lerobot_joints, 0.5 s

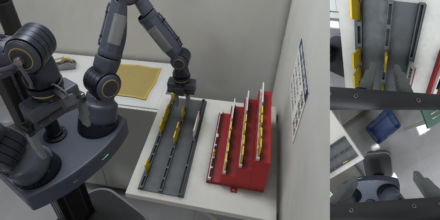R joints -19 11 16 70 -21 110 30, 377 -146 476, 0 0 -100, 0 -100 0, 110. L joints 78 11 30 123 -32 35 -90, 241 451 88, 1 0 -100, 91 43 0, 34. Torso joints 584. Base. Camera 886 -371 978, -50 56 -66, 77 63 -6
{"right_j1.pos": -19.2, "right_j2.pos": 11.2, "right_j3.pos": 16.0, "right_j4.pos": 70.2, "right_j5.pos": -20.5, "right_j6.pos": 109.8, "right_j7.pos": 30.1, "right_grip.pos": 100, "left_j1.pos": 78.3, "left_j2.pos": 10.9, "left_j3.pos": 30.0, "left_j4.pos": 123.5, "left_j5.pos": -32.3, "left_j6.pos": 35.4, "left_j7.pos": -89.7, "left_grip.pos": 31, "t1.pos": 584.0, "forward.pos": 0.0, "left.pos": 0.0, "turn_left.pos": 0.0}

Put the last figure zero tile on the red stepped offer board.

{"right_j1.pos": -19.2, "right_j2.pos": 11.2, "right_j3.pos": 16.0, "right_j4.pos": 70.3, "right_j5.pos": -20.5, "right_j6.pos": 109.8, "right_j7.pos": 30.1, "right_grip.pos": 100, "left_j1.pos": 76.7, "left_j2.pos": 15.6, "left_j3.pos": 28.2, "left_j4.pos": 123.7, "left_j5.pos": -39.0, "left_j6.pos": 32.3, "left_j7.pos": -83.7, "left_grip.pos": 31, "t1.pos": 584.4, "forward.pos": 0.0, "left.pos": 0.0, "turn_left.pos": 0.0}
